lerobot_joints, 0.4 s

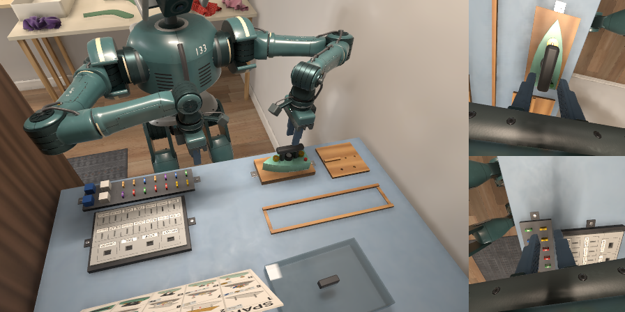R joints 97 24 -85 113 -81 95 0, 359 -42 152, -1 -1 -100, 100 0 -1, 23. L joints 96 63 -83 119 98 -98 -41, 389 259 157, 1 -1 -100, -99 12 -1, 34. Torso joints 372. Base. Camera 893 -123 743, -63 24 -74, 35 94 0
{"right_j1.pos": 96.6, "right_j2.pos": 24.4, "right_j3.pos": -85.0, "right_j4.pos": 113.3, "right_j5.pos": -81.0, "right_j6.pos": 95.0, "right_j7.pos": -0.5, "right_grip.pos": 21, "left_j1.pos": 95.7, "left_j2.pos": 63.0, "left_j3.pos": -83.4, "left_j4.pos": 118.7, "left_j5.pos": 97.9, "left_j6.pos": -98.5, "left_j7.pos": -40.7, "left_grip.pos": 31, "t1.pos": 372.3, "forward.pos": 0.0, "left.pos": 0.0, "turn_left.pos": 0.0}

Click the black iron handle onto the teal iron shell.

{"right_j1.pos": 96.6, "right_j2.pos": 24.4, "right_j3.pos": -85.0, "right_j4.pos": 113.3, "right_j5.pos": -81.0, "right_j6.pos": 95.0, "right_j7.pos": -0.5, "right_grip.pos": 21, "left_j1.pos": 97.4, "left_j2.pos": 62.4, "left_j3.pos": -81.9, "left_j4.pos": 117.7, "left_j5.pos": 100.0, "left_j6.pos": -100.9, "left_j7.pos": -40.6, "left_grip.pos": 31, "t1.pos": 372.3, "forward.pos": 0.1, "left.pos": 0.1, "turn_left.pos": 0.0}
